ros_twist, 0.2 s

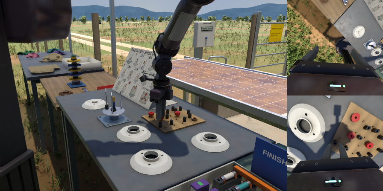R 339 -360 61, 0 0 -100, 98 -18 0, 24. L 461 315 444, 0 0 -100, 0 -100 0, 110. Base. Camera -511 -593 440, 89 32 -32, 34 -94 0

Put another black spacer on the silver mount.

right_twist: {linear: {x: -0.003, y: -0.006, z: -0.028}, angular: {x: 0.00, y: 0.00, z: 0.00}}
right_gripper: {position: 0.024}
left_twist: {linear: {x: 0.001, y: 0.002, z: -0.001}, angular: {x: 0.00, y: 0.00, z: 0.00}}
left_gripper: {position: 0.110}
cmd_vel: {linear: {x: 0.000, y: 0.000}, angular: {z: 0.00}}
